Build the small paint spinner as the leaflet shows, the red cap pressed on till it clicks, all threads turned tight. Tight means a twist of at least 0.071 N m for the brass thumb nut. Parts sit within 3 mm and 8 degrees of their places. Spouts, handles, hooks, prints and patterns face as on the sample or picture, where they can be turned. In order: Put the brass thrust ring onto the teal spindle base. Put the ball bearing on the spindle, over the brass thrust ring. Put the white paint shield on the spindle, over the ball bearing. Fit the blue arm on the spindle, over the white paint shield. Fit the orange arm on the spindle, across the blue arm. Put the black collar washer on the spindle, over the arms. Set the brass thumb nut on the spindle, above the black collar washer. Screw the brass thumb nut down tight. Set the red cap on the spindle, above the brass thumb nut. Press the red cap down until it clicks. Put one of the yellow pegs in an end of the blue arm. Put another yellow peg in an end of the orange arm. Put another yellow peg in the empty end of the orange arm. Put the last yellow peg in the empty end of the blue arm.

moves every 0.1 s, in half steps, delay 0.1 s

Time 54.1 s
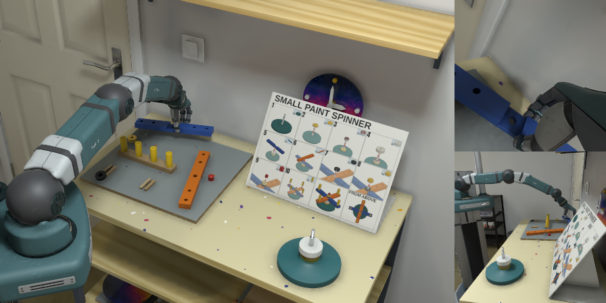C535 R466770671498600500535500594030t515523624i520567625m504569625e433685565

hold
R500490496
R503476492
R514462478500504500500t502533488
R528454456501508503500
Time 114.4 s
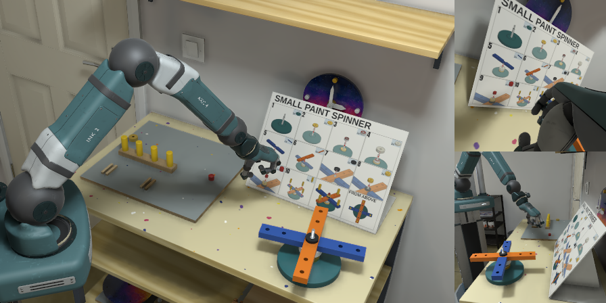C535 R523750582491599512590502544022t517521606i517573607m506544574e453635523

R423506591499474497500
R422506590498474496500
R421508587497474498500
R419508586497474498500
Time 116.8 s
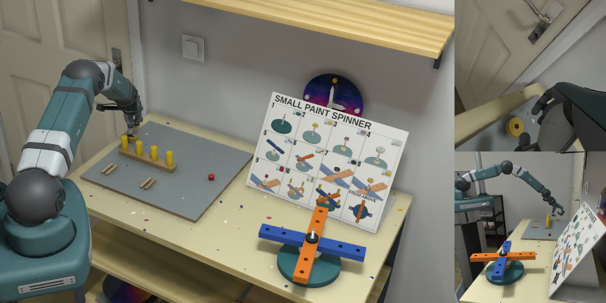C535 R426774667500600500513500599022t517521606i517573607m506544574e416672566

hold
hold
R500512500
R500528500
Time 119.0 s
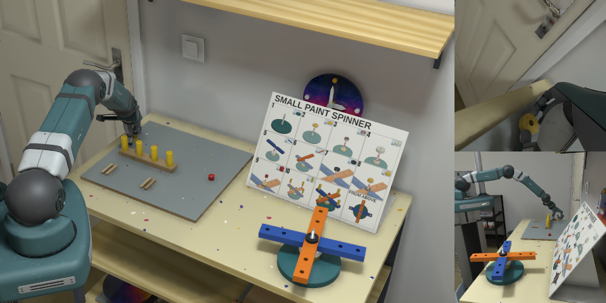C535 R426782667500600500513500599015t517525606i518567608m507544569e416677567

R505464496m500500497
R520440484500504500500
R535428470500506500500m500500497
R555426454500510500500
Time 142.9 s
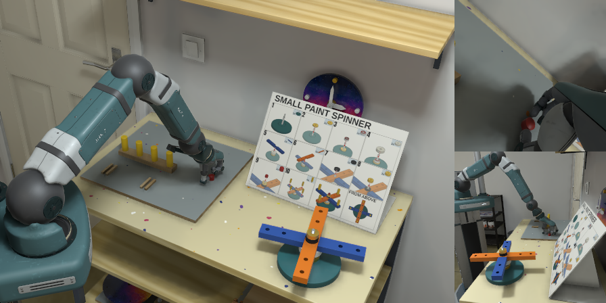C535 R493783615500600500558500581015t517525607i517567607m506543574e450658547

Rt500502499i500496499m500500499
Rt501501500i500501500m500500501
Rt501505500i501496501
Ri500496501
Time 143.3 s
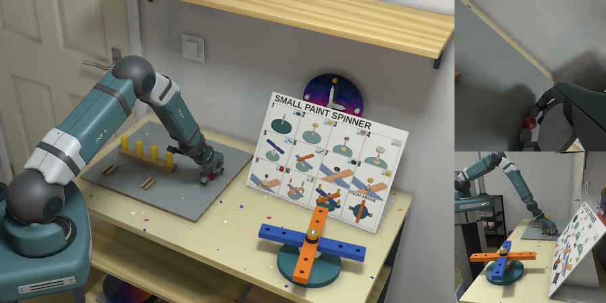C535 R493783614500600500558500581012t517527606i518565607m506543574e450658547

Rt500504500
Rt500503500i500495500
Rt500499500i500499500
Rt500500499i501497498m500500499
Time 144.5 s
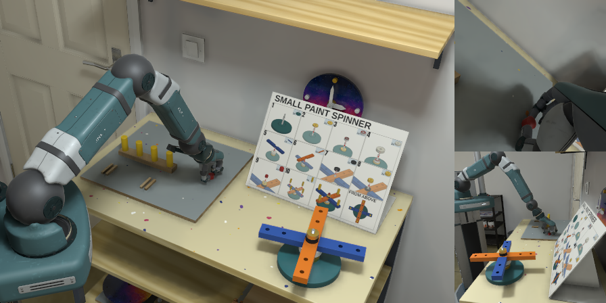C535 R494779614500600500558500581005t518532606i518561608m506543567e449655546

R527428465500508500500
R541428446500512500500m500500497
R551438430499516502500
R558448423499518502500
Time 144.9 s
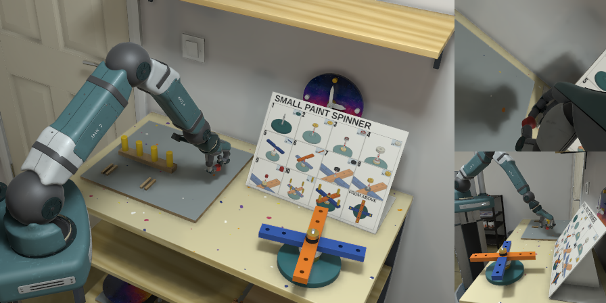C535 R501765604500600500565500576005t518532606i518561608m507544564e450644537

R563456419500518500500m500501499
R565464416500520500500
R567468412500520500500
R567472412500520500500
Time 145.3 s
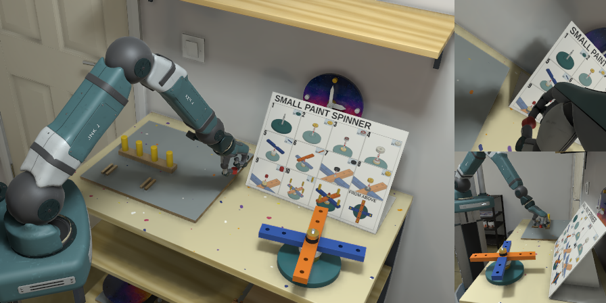C535 R514757587500600501575500566006t518532606i518561608m506544563e452637527

R568474411498520499500
R567478410497520501500
R567482410500520500500
R569484409500522500500
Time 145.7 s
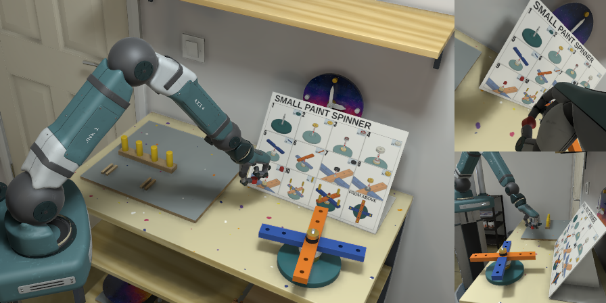C535 R527752569500600500584500555006t518532606i518561608m506544563e456634518

R569486409500522500500
R569488409500520500500
R569490409498520499500
R569492409498520499500
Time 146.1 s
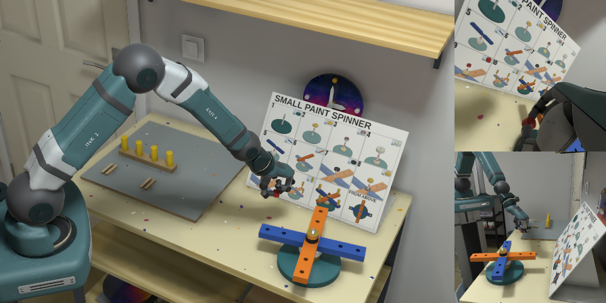C535 R542750551500600500591500541006t518532606i518561608m506544563e460635510

R568498408500520500500
R567502410500520500500
R563506415500518500500
R550514432498512499500
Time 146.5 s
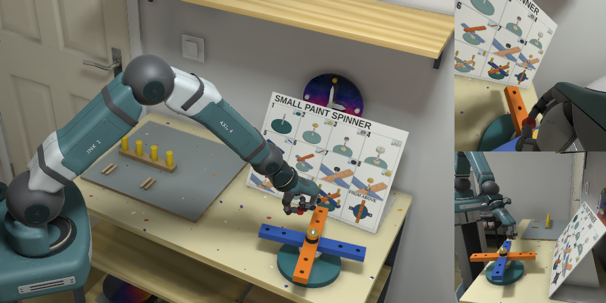C535 R555750533499600501596500528006t518532606i518561608m506544563e466638503

R533518452499508497500
R516514475
R506504490500502500500
hold
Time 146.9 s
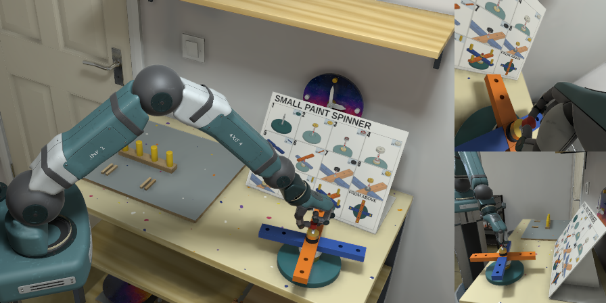C535 R560753527500600500597500524006t518532606i518561608m506544563e469640501

hold
R500500500500498496500
R500502500501498491500
R500502500500498488500
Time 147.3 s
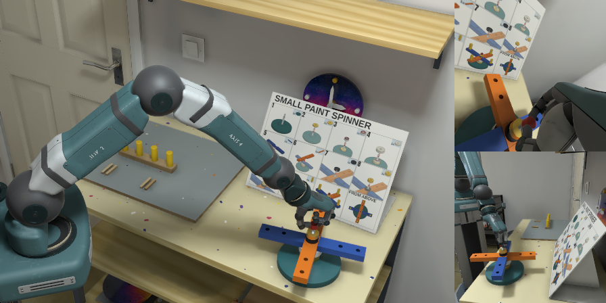C535 R560753527503600500597497525006t518532606i518561608m506544563e469640501

R501502498499498490500
R501502498
R500504500
R499510502500500500500
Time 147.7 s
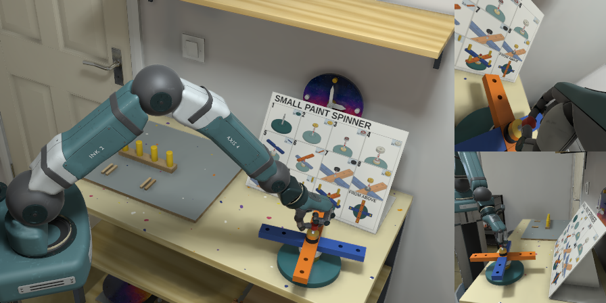C535 R560753527507600500596493526006t518532606i518561608m506544563e469640500

R499516502
R500516500
R501512498
R501506498
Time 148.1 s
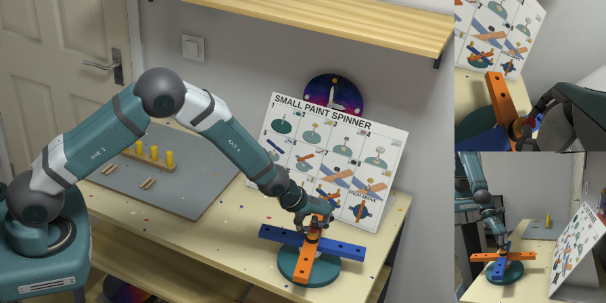C535 R560756527507600500596493526006t518532606i518561608m506544563e470642501

R500502500
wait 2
Rt500502499i501496498
Rt501500500i500499500
Rt500498500i500502500
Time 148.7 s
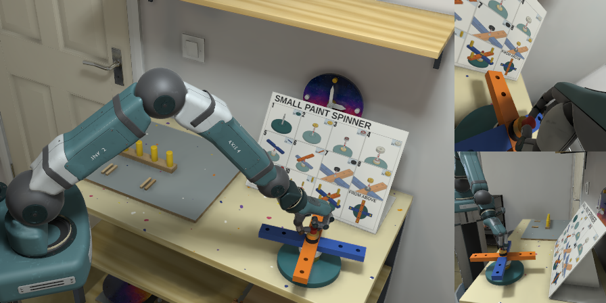C535 R560757527507600500596493526006t519532606i518561608m506544563e470642501

Rt499495501i499504500
Rt499495501
Rt500497500i500503500m500500501
Rt500500499m500499505
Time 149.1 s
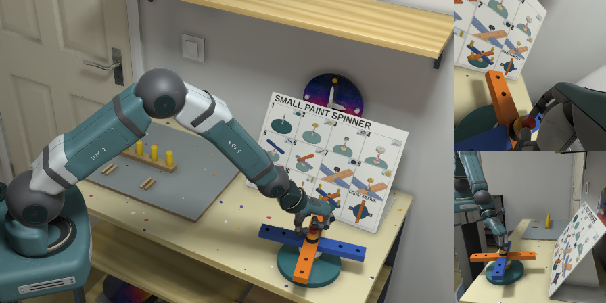C535 R560757527507600500596493526013t518527607i517565608m506544563e471642501

Ri500501499m500498507
R500494500t499501500m500499507
R500482500500502504500m500500506
R501476498499502509500
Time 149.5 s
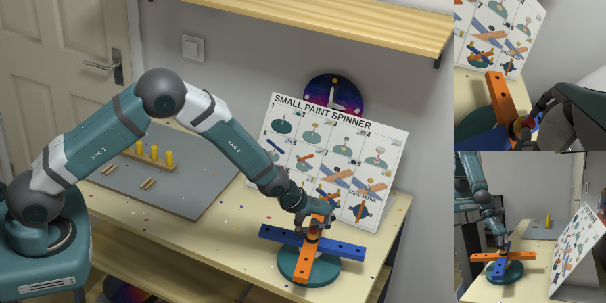C535 R560755527506600500596494526012t518528606i517566607m506543572e470641501

R501476498500502512500
R500484500499502509500m500501501
R500492500500502504500
hold
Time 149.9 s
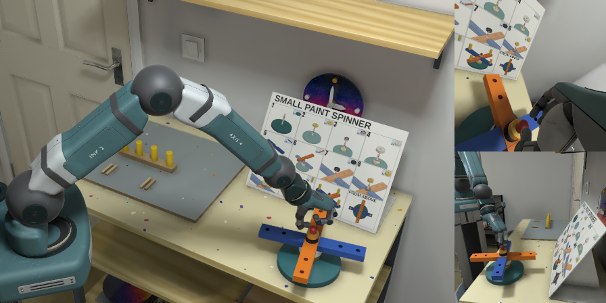C535 R560752527500600500597500524012t517528607i517566607m506544574e469640500

hold
hold
Rt500505500i500495500
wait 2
Rt500502500i500495500
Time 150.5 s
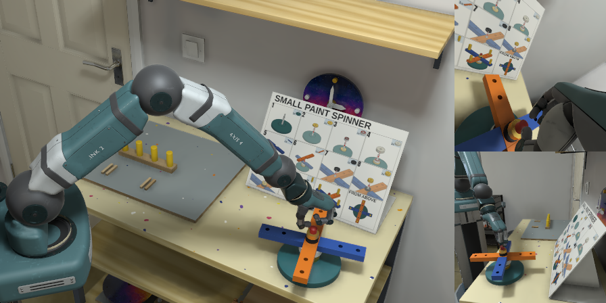C535 R560752527500600500597500524006t517532607i518562608m507544574e469640500

hold
Rt500502500i500495500
Rt500503500i500495500
Ri500495500
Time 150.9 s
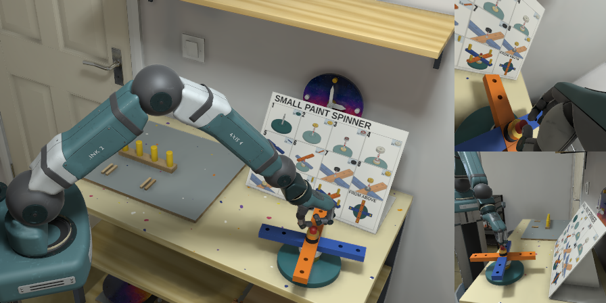C535 R560752527500600500597500524002t517534607i518557608m507544574e469640500

Rt500503500i500495500
Rt500503500i500496500
Rt500503500
Rt500504500
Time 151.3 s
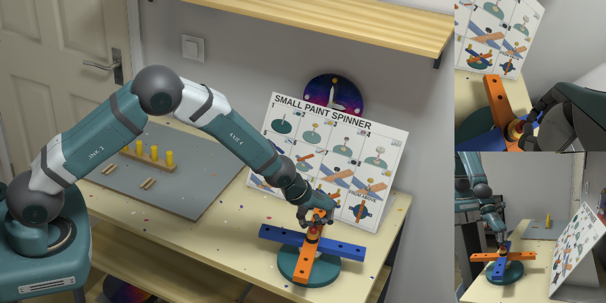C535 R560752527500600500597500524000t517538607i519552608m507544574e469640500

Rt500504499i500499499
Rt500502499
R500502500t501502498i501497498m500500499
R500508500m500500497
R500512500
R500512500m500500497
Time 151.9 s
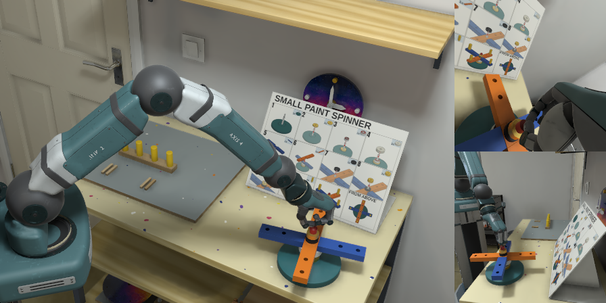C535 R560753527500600500597500524000t518540606i520551608m507544572e470641501

R500512500m500500497
R498516499t500505498i500495498
R498520499t502513493i502488493
R498524499t503520487i504482487m500500498
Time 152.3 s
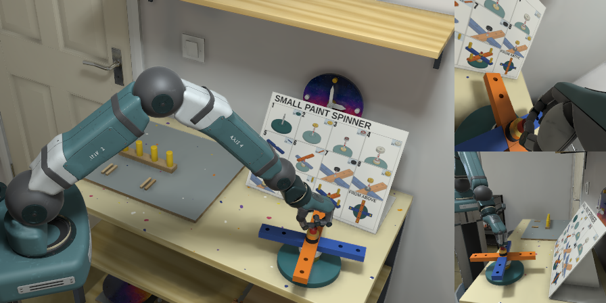C535 R560754527501600500597499524000t518540605i519550606m507544569e470642501

R498526499t503521486m500500497
Ri504482487
Rm500500497
hold
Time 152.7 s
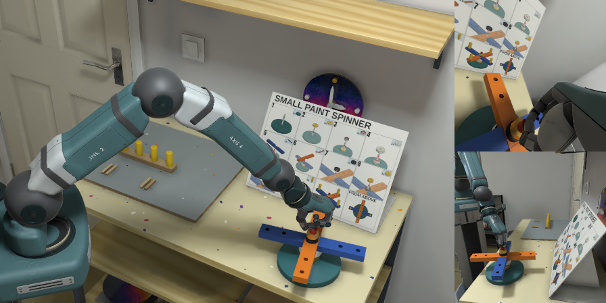C535 R560754527501600501597498524000t518540605i520550606m507544565e470642501

Rm500501498
R498514499t503518489i504485489
R498494499t501506496i501497496m500499503
R484476514498496503500t500492501i498512501m500500506
R459462538500490500500t500487501i498518501m500499506
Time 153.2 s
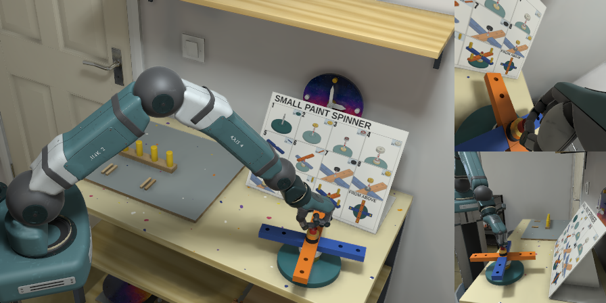C535 R559752528500600500597500525000t518540604i520552605m507544567e469640501

R435464561500486500500
R424478575500482500500t500491502m499500502
R421490580500482500500t499496501m499500504
R418496581500480500500
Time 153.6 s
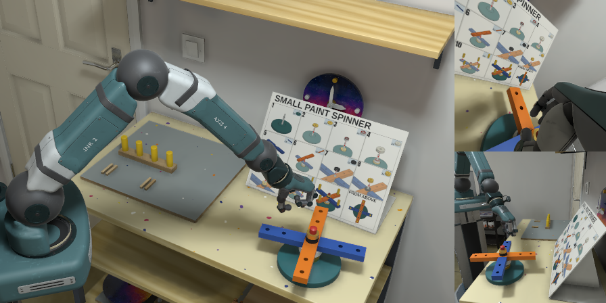C535 R544747542500600500593500536014t517526607i518568607m506544571e460633506

R420498582499480502500m500500503
R419500584501480503500
R419502584502480501500
R419502584500478500500
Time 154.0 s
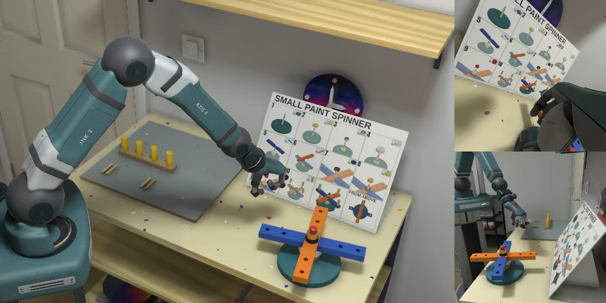C535 R528747559500600500587500549015t517526607i518568607m506544574e453629511

R417502583500478500500
R418504585500478500500
R418506585499478502500
R418506585499476502500
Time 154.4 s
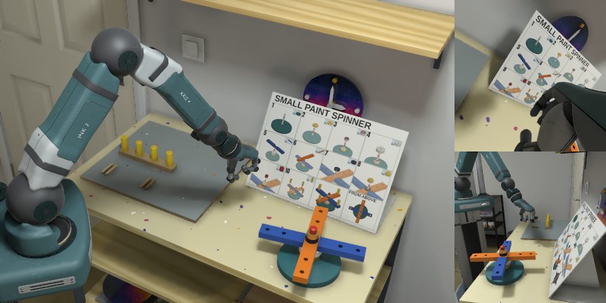C535 R511748575500600500577500563015t517526607i518568607m506544574e447628518

R417508583500478500500
R415510581502478501500
R417512583502478501500
R417512583500478500500
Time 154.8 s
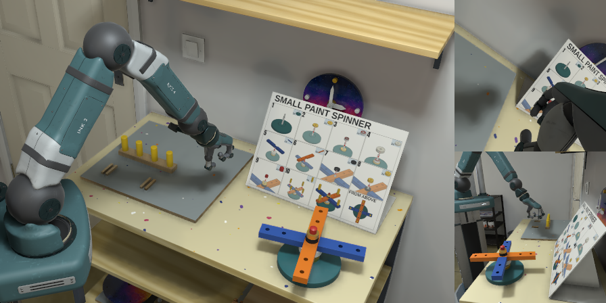C535 R495750592500600500566500575015t517526607i518568607m506544574e441629525

R417514583500476500500
R417516583500478500500
R417518583502478501500
R418522581502480501500
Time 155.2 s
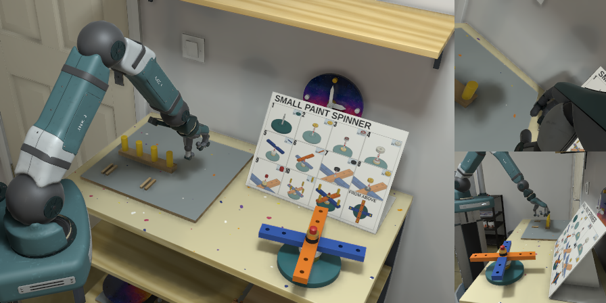C535 R478753609500600499553501585015t517526607i518568607m506544574e436633534

R420528577502480501500
R421536576500480500500
R434540563500484500500
R454542542502490501500
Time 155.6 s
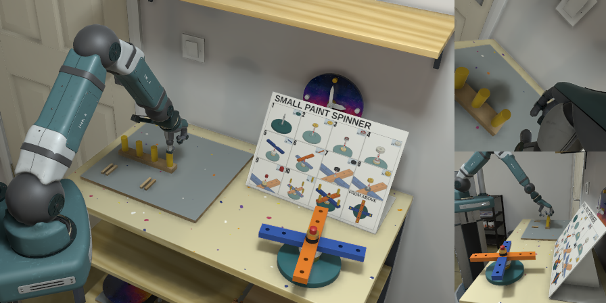C535 R463760624500600499541501591015t517526607i518568607m506544574e432640544

R476532520
R490516508
hold
hold
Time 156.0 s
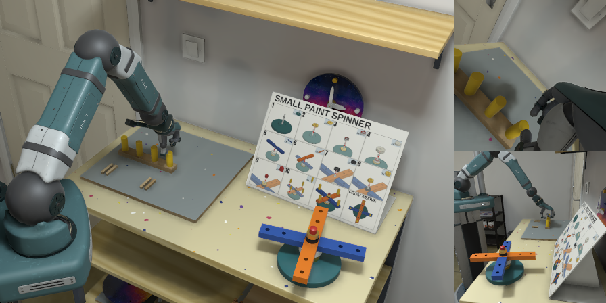C535 R460764626499600500539500592015t517526607i518568607m506544574e431643547

hold
R498510499500498500500
R498522499
R500528500
R502526501
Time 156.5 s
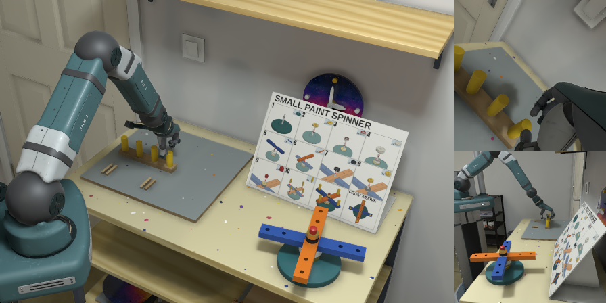C535 R460767626500600500539500592015t517526607i518568607m506544574e432645549

R501518498
hold
R501500498500500500500
hold
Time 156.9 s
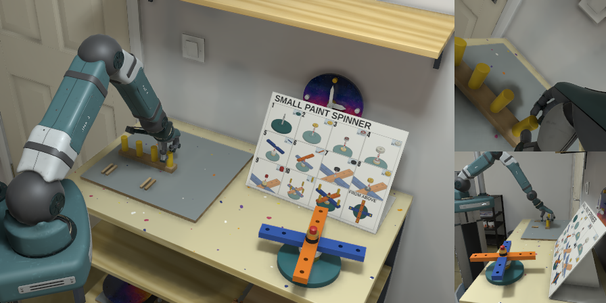C535 R460770626500600500539500592015t517526607i518568607m506544574e432647550

Rt501505500i500496501
hold
Ri500495500
Ri500495500
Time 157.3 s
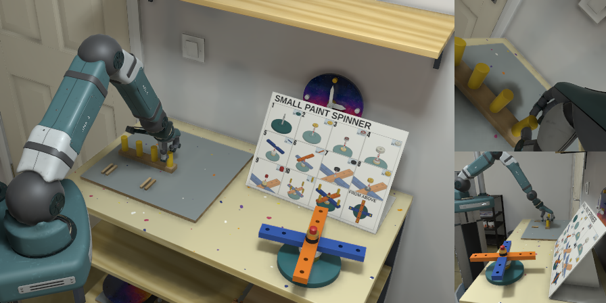C535 R460770626500600500539500592009t518530607i518565608m506544574e432647550

Ri500499500
Rt500499499i501498499
Rt500501498i501497498m500500497
Rt500503497i501495497
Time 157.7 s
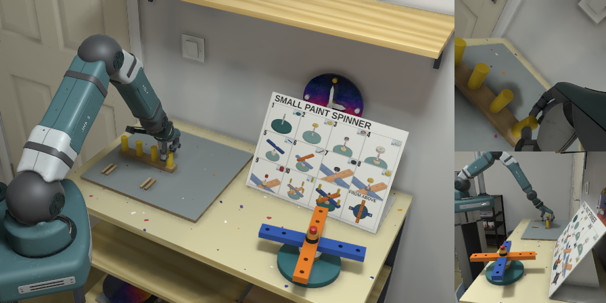C535 R460770626500600500539500592009t518529606i518563608m506544574e432647550

Rm500500497
Rt500505498i500494498m500500497
R500498500m500500497
R500486500i501494498m500500497
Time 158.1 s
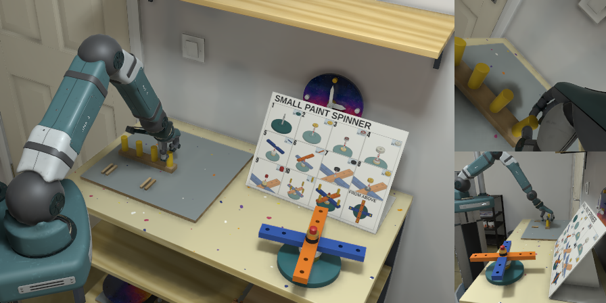C535 R460770626500600500539500592007t518531606i518562608m506544569e432647550

R501470498m500500497
R508456491500502500500
R521450482500504500500m500500497
R542452463500510500500
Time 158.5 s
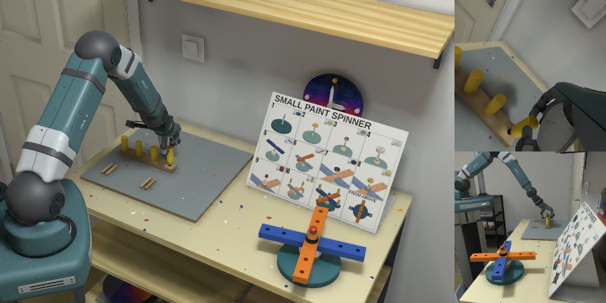C535 R462762625500600500540500592007t518531606i518563608m506544566e432641545

R565456446500516500500t501504498m500500497
R578462433500520500500
R583470429500520500500
R584476430500520500500m500501499
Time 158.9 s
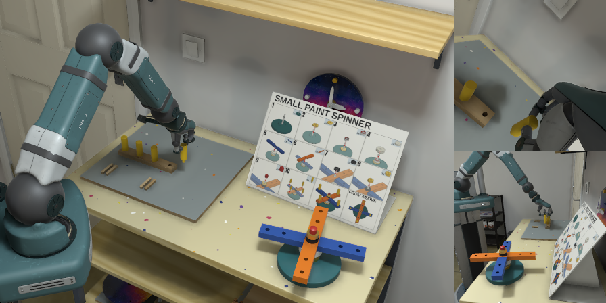C535 R477754612500600500551500586007t518531606i518562608m506544563e436634536

R585480429498520499500
R586482427498522499500
R587484425500522500500
R587484425500522500500
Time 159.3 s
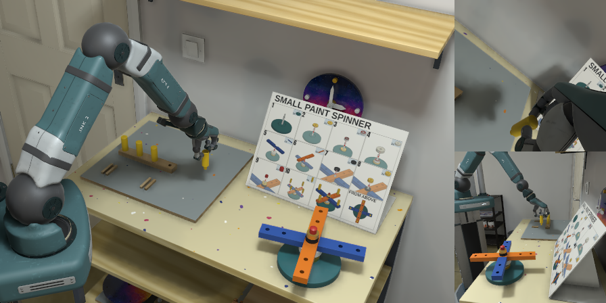C535 R494750598500600500564500577008t518531606i518562608m506545563e442631528

R587486425500522500500
R587490425500522500500
R587490425500522500500
R587490425498522499500
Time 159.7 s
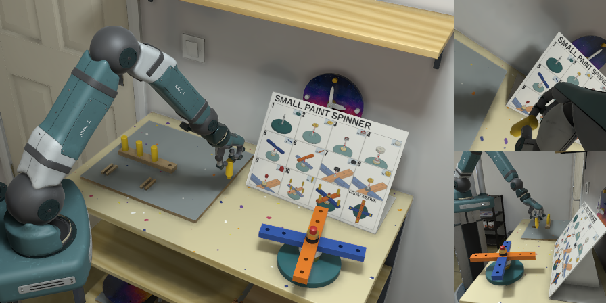C535 R511748583500600501576500565008t518531606i518562608m506545563e447630521

R587490425498520499500
R587494425498520499500
R587494425500520500500
R586494424500520500500
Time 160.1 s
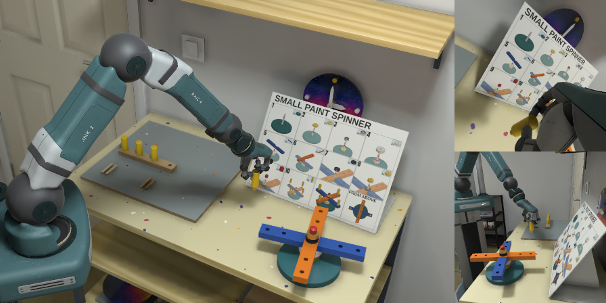C535 R529747568499600500584500554008t518531606i518562608m506545563e454632516

R586494424500520500500
R586496424500520500500
R587496425500518500500
R587496425499518497500
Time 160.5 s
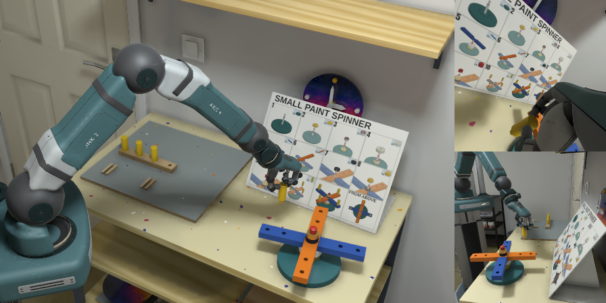C535 R547745553499600500591501541008t518531606i518562608m506545563e461635510

R586498424501518498500
R586500424500518500500
R586500424500516500500
R586502424498516499500
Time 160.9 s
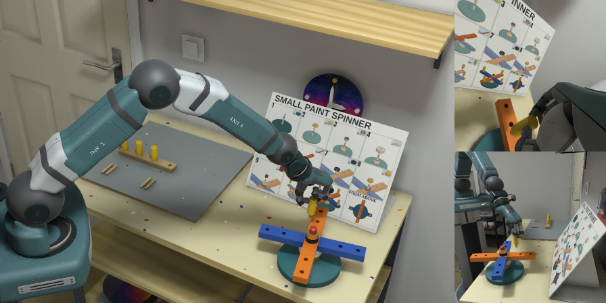C535 R565745538499600500596501529008t518531606i518562608m506545563e469642505

R583504425499514497500
R582508426499514497500
R580512430501514498500
R564516443500510500500
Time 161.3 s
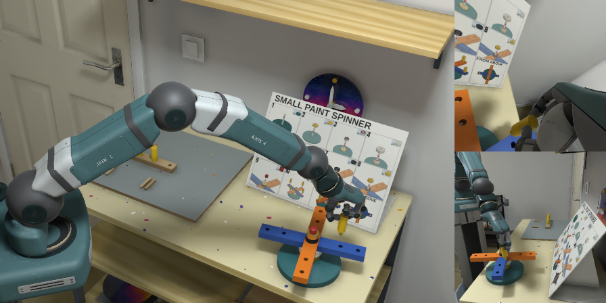C535 R582747524499600500598500519008t518531606i518562608m506545563e478652499

R543518461500506500500
R522510481
hold
R499500497499500497500
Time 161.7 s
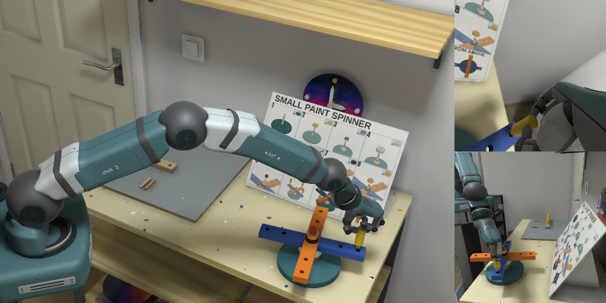C535 R588749519499600500599501516008t518531606i518562608m506545563e481658497

hold
hold
R501502498
R502504497
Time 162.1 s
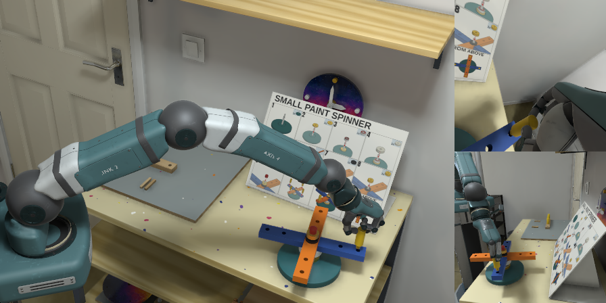C535 R587750518500600500599500516008t518531606i518562608m506545563e481658497

R502506497t499504499
hold
R500506500
R500508500
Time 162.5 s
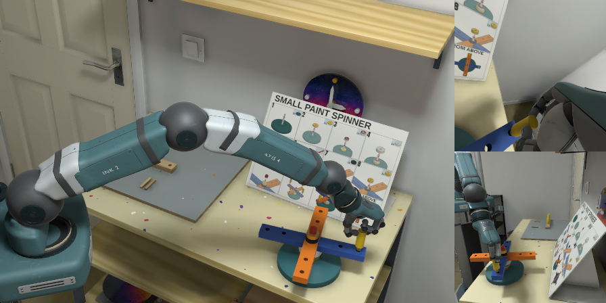C535 R588751518500600500599500516008t517531607i518562608m506545563e482659497

R500508500
R500506500
hold
R500502500
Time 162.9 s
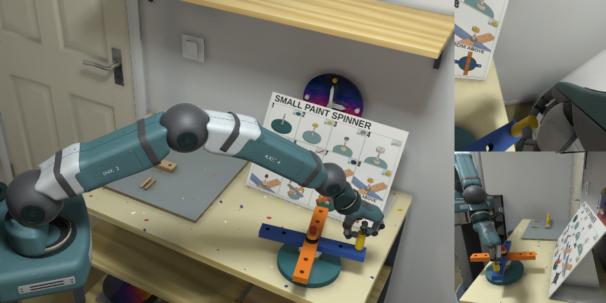C535 R588752518500600500599500516008t517531607i518562608m506545563e482659497

hold
R500500500
hold
R500508500
R500514500
R500514500
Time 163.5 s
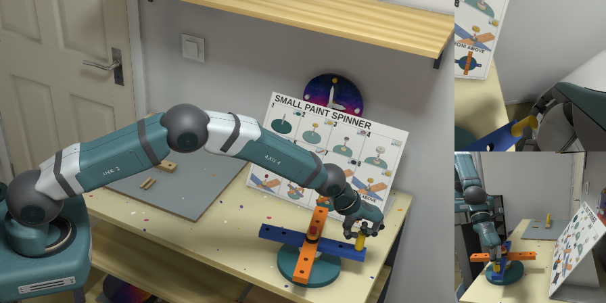C535 R588753518500600500599500516008t517531607i518562608m506545563e482660497

R500508500
R500504500
hold
hold
